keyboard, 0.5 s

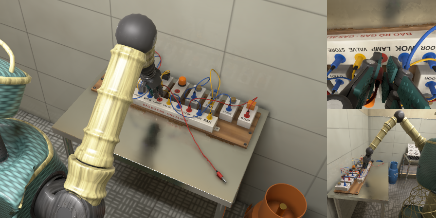R 12 1230 1278, 24 94 23, -69 0 72, 12. Base. Camera 2198, 3 72 69, 100 -4 0

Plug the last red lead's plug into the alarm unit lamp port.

> f9 x12
